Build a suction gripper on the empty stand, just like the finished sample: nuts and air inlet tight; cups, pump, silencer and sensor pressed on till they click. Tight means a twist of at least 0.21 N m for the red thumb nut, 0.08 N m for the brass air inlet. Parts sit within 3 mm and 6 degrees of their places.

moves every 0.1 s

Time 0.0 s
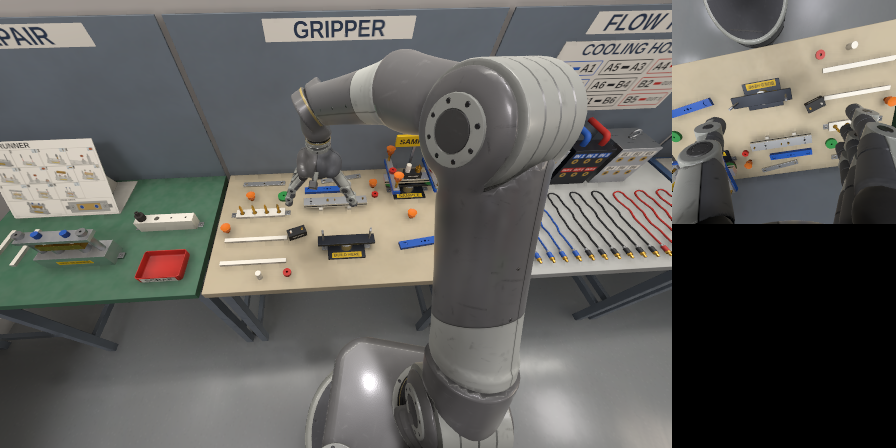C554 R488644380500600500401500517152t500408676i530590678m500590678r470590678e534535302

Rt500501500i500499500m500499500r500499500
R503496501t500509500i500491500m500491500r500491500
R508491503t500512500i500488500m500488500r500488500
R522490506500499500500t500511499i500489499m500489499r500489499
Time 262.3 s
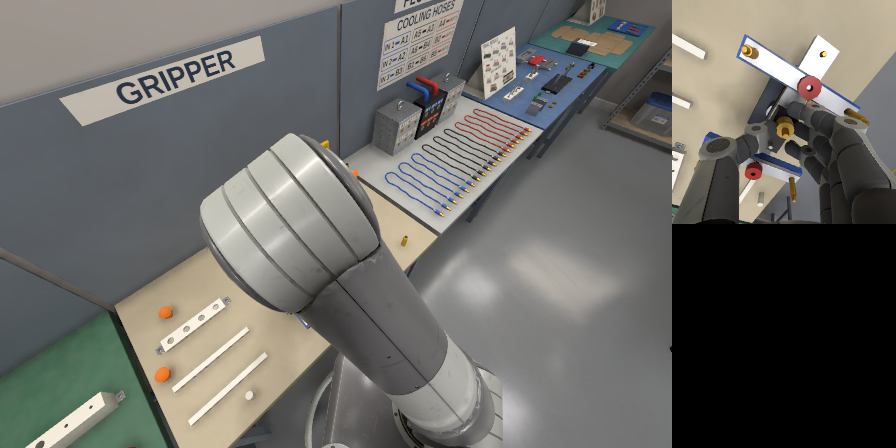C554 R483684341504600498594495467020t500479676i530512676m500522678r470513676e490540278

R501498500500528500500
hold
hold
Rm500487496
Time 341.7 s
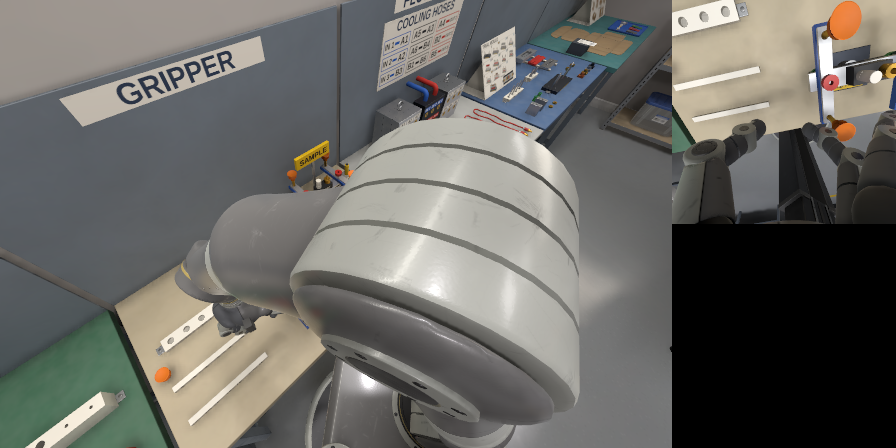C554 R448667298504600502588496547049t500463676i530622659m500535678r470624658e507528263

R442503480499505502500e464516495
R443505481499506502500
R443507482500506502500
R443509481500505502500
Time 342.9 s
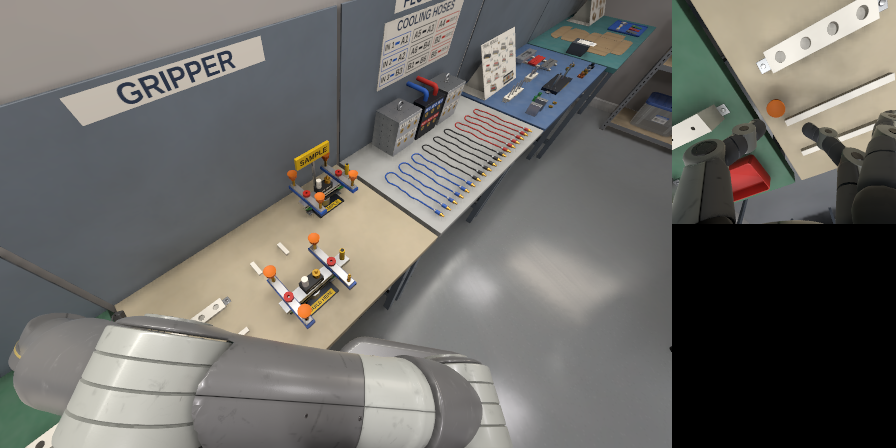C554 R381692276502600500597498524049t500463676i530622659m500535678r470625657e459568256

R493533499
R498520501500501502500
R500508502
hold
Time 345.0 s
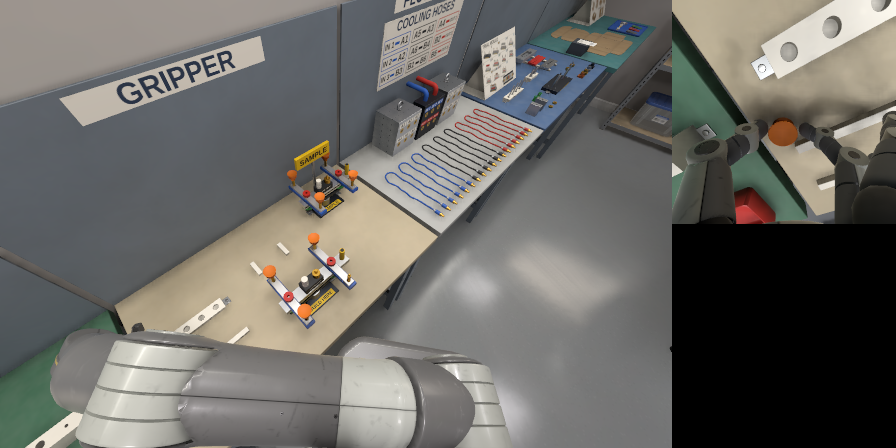C554 R378712275500600500597500523041t500466675i530624657m500531678r470625657e453580256

Rt500504500m500495500
Rt500504500m500495500
Rt500504500m500495500
Rt500504500m500495500
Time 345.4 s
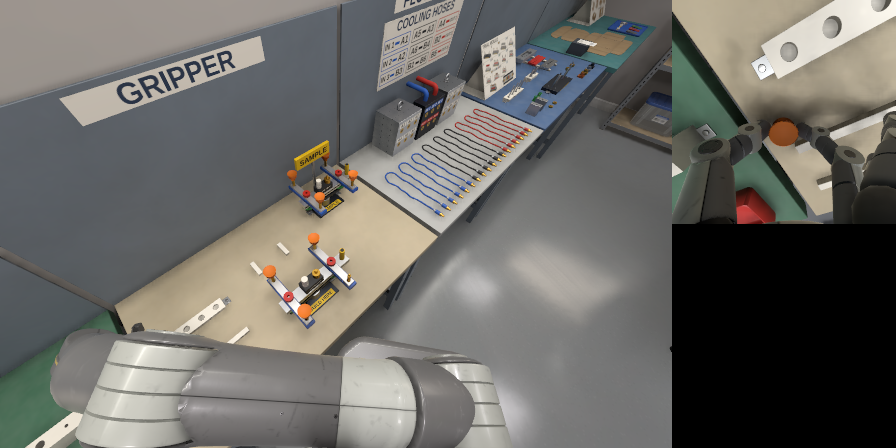C554 R378712275500600500597500523032t500470675i530625657m500526678r470625657e453580256

Rt500499500m500499500
Rt500503499i500498502m500493498r500497502
Rt500508498i500493506m500487495r500493506
Rt500511497i500493506m500483494r500493506
R500496500t500511497i500492506r500492506
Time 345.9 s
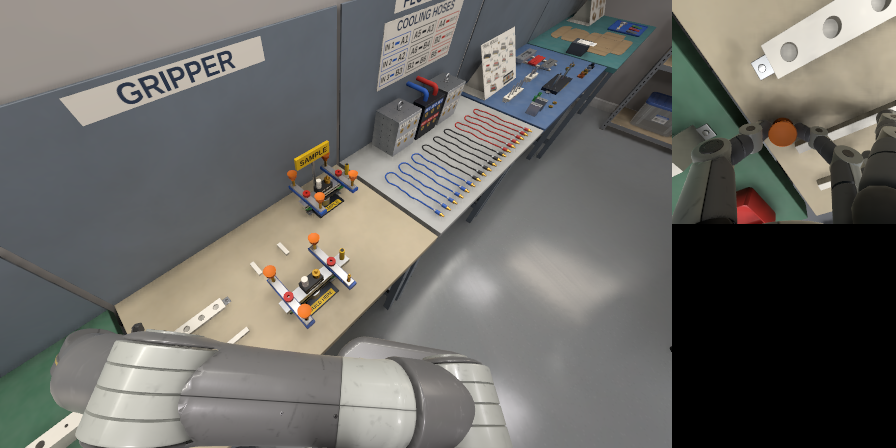C554 R379712275500600500597500523027t500472675i530619662m500522677r470619662e453580256

R500490500t500512497i500492506m500484495r500492506
R501481500i500492506r500492506
R503472501i500492505r500492505
R508462504i500492505r500492505
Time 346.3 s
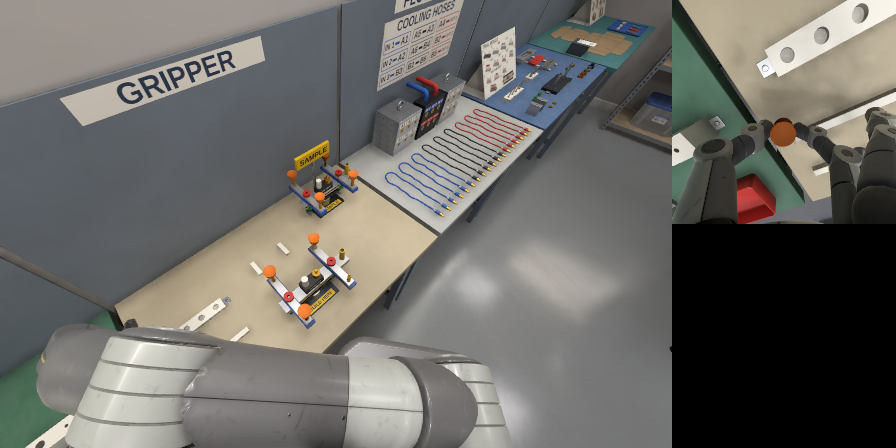C554 R379704276500600500597500523024t500474675i530610668m500521677r470610668e456575256

R516455507i500492505r500492505
R526453512i500492505m500485495r500492505
R535457517i500492504r500492504
R542463520500500498500
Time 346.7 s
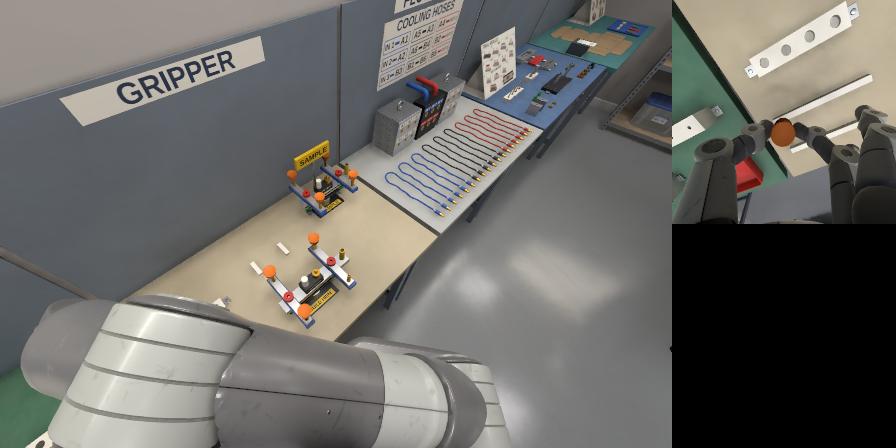C554 R391683282499600500597501523022t500475675i530599675m500520677r470599675e467558257

R546469522i500496502r500496502
R548475523i500496501r500497501
R551479524
R552482525500500498500
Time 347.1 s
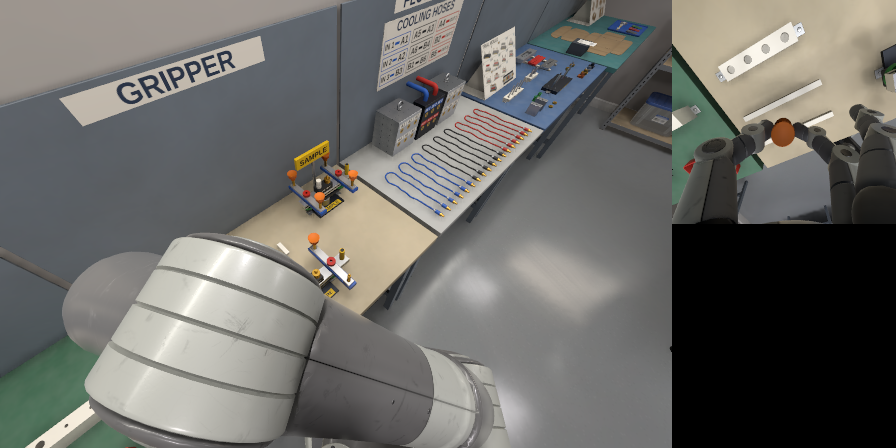C554 R413672292500600501597500523022t500475675i530594676m500520677r470595676e482543260

R553485525t500510497m500485495
R553488525
R553490525500500498500
R554492526
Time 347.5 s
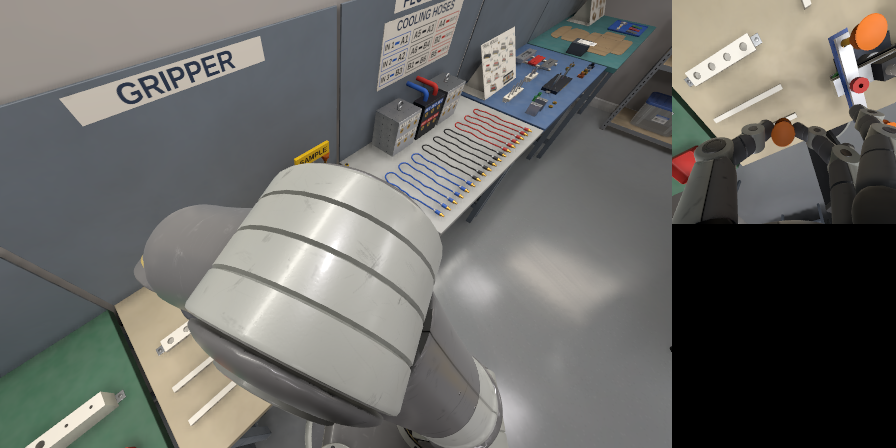C554 R433667301501600500597499523021t500475675i530594676m500520677r470595676e497533263

R554493526
R554494525500500498500
R554495525
R553497525
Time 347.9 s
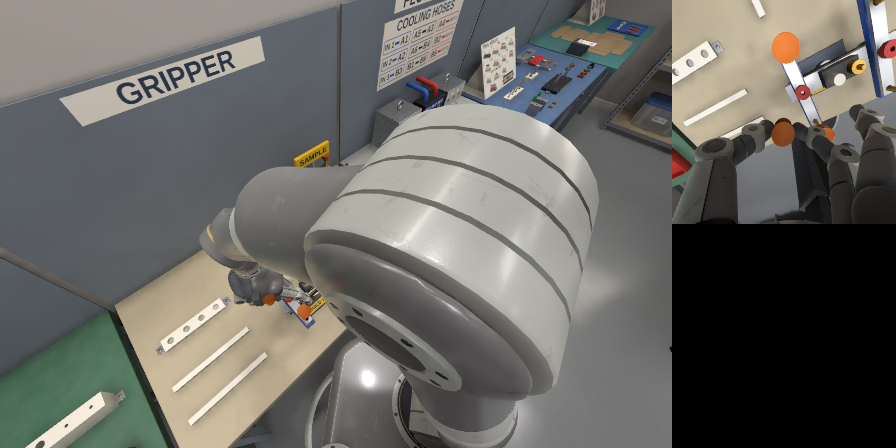C554 R457664312502600500597498523021t500475675i530594676m500520677r470595676e511528266

R553497526
R554498526501500498500
R554499526
R553500525
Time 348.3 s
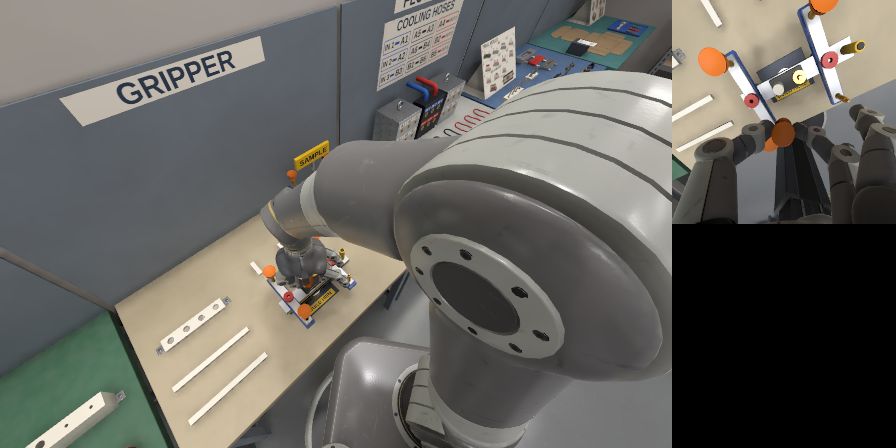C554 R483664325503600501597497523021t500475675i530594676m500520677r470595676e522525267

R553501525
R551504525
R548510523
R537515518500500498500
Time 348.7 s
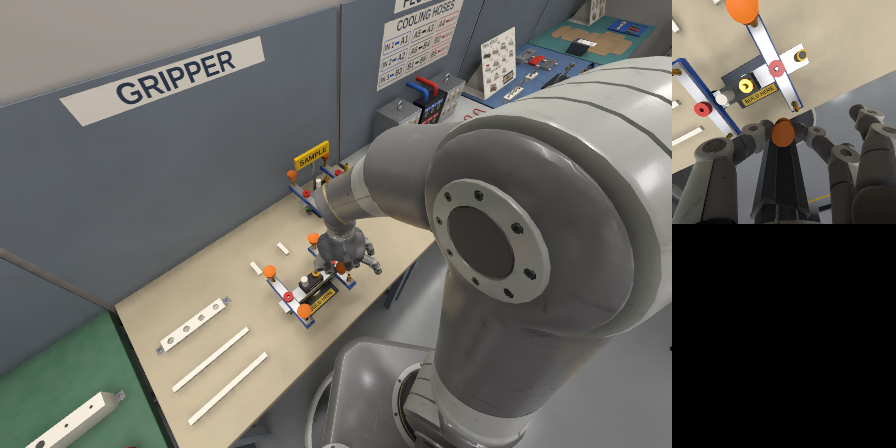C554 R505667335503600501597497523021t500475675i530594676m500520677r470595676e526524271

R522518510
R509516504
R502511501
R500506500
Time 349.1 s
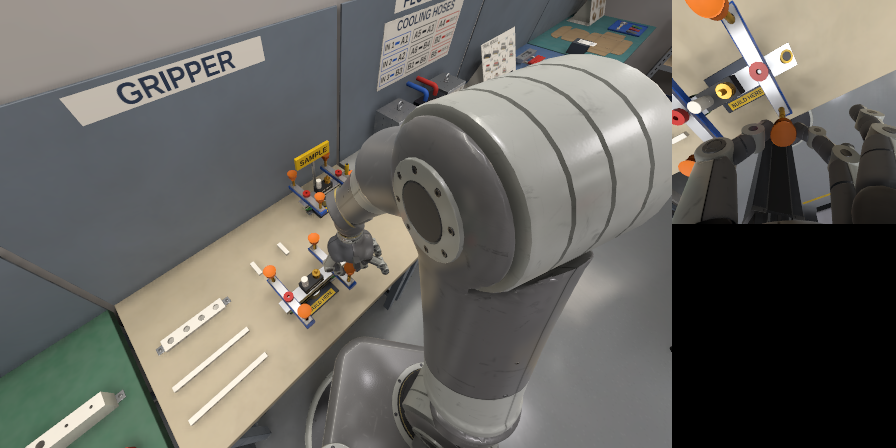C554 R509673337504600501597495523022t500475675i530594676m500521678r470595676e522526276

hold
hold
hold
R500501501
R500502501500500499500
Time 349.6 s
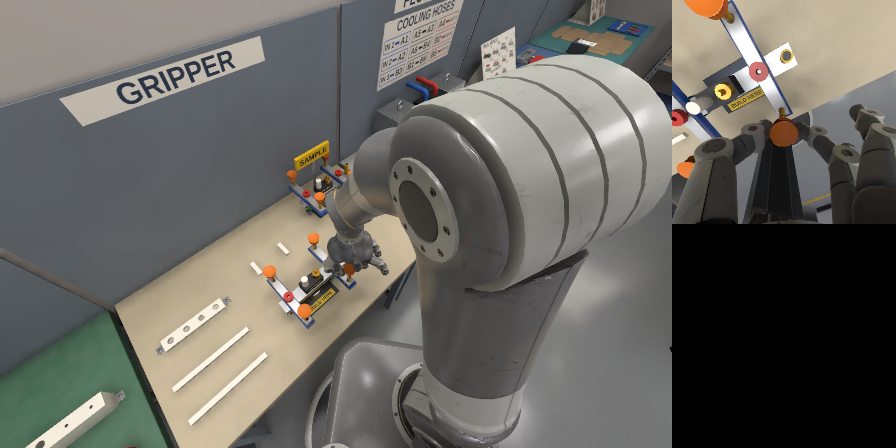C554 R509673337505600501597495523025t500474676i530594676m500522678r470595676e521527277

R500505501
R500508500
R500509500
R500508500
